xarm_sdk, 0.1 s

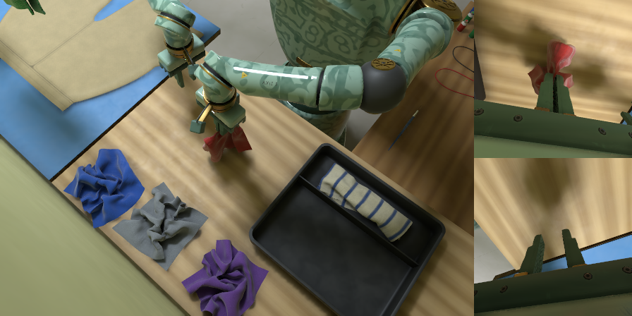R 474 -186 102, 0 2 -100, 98 -17 0, 29. L 544 6 148, 0 1 -100, -7 -100 -1, 3. Base. Camera 856 304 933, -32 -26 -91, -65 76 1
right.set_servo_cartesian([473.5, -186.4, 101.7, 179.9, -1.0, 80.0])
right.set_gripper_position(222)
left.set_servo_cartesian([544.1, 5.9, 147.8, -179.2, -0.1, -4.3])
left.set_gripper_position(27)
base.move(0.0, 0.0, 0.0)

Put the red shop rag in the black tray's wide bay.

right.set_servo_cartesian([473.4, -186.4, 101.7, 179.9, -1.0, 80.0])
left.set_servo_cartesian([546.5, 15.9, 170.5, -179.1, -0.1, -3.4])
left.set_gripper_position(5)
base.move(0.1, 0.0, 0.0)
